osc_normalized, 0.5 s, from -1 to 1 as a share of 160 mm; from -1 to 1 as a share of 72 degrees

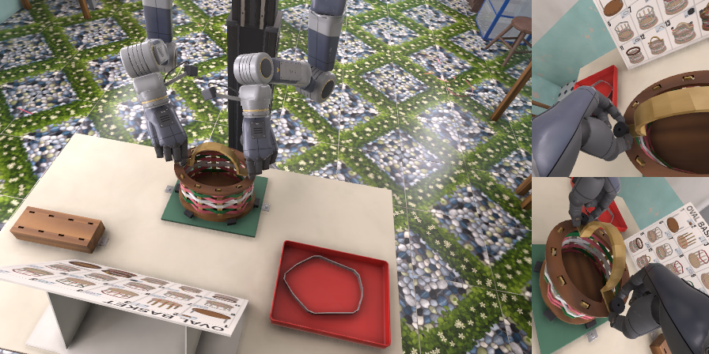R 415 -90 148, 0 0 -100, 77 64 0, 9, tips 15 30 124, 16 64 125, 7 44 73, -10 40 65, -21 39 58. L 418 91 148, -1 -1 -100, -94 -34 1, 8, tips 16 -30 124, 16 -64 125, 7 -43 70, -10 -40 62, -21 -40 56. Base. Camera 977 170 813, -63 -5 -77, -16 98 7

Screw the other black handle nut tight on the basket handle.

[-0.002, 0.007, -0.004, 0.005, 0.006, -0.708, 1.00, 0.003, 0.015, -0.003, 0.000, -0.018, -0.006, 0.001, 0.001, -0.024, 0.000, 0.000, -0.025, 0.005, 0.007, -0.008, 0.002, 0.008, 0.003, -0.003, -0.001, -0.702, 1.00, -0.005, -0.013, -0.004, 0.004, 0.014, -0.009, 0.001, 0.000, -0.025, 0.001, -0.006, -0.028, -0.007, -0.010, -0.014, 0.000, 0.000, 0.000]
